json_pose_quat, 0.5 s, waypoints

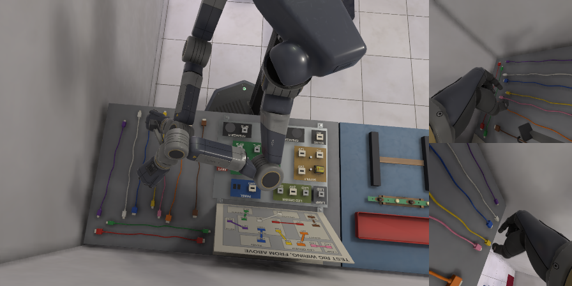R 455 74 79, -22 -44 -87, 89 -45 0, 17, tips 15 24 124, 15 69 126, 6 44 75, -10 40 66, -22 39 60. L 527 286 199, 0 1 -100, -98 -22 0, 17, tips 15 -24 124, 15 -69 125, 6 -44 74, -10 -40 66, -22 -39 60. Base. Camera 390 489 1206, -9 -22 -97, -94 35 1
{"right": {"position": [0.455, 0.074, 0.079], "rotation": [0.134, 0.822, 0.509, -0.218], "gripper": 0.017, "thumb": [0.015, 0.024, 0.124], "index": [0.015, 0.069, 0.126], "middle": [0.006, 0.044, 0.075], "ring": [-0.010, 0.040, 0.066], "little": [-0.022, 0.039, 0.060]}, "left": {"position": [0.527, 0.286, 0.199], "rotation": [0.004, -0.780, 0.626, 0.006], "gripper": 0.017, "thumb": [0.015, -0.024, 0.124], "index": [0.015, -0.069, 0.125], "middle": [0.006, -0.044, 0.074], "ring": [-0.010, -0.040, 0.066], "little": [-0.022, -0.039, 0.060]}, "base": [0.000, 0.000, 0.000]}

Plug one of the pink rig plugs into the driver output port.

{"right": {"position": [0.424, 0.077, 0.044], "rotation": [0.137, 0.823, 0.503, -0.225], "index": [0.015, 0.070, 0.126], "middle": [0.007, 0.044, 0.075], "ring": [-0.010, 0.041, 0.066], "little": [-0.021, 0.040, 0.059]}, "left": {"rotation": [0.002, -0.777, 0.630, 0.005], "thumb": [0.015, -0.025, 0.124], "index": [0.014, -0.069, 0.125], "middle": [0.006, -0.044, 0.073], "little": [-0.021, -0.039, 0.060]}}
